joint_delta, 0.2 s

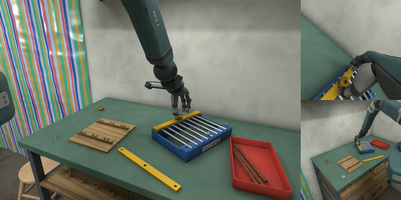R joints 38 64 86 -12 -9, 586 -397 75, 1 -13 -99, 86 -51 8, 61, tips 15 8 124, 23 85 126, 6 83 125. Torso joints 765. Base. Camera -112 -331 393, 93 8 -36, 9 -100 0

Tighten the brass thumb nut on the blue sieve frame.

R495496514486411499t500495500i500493500m500495500 B500500500
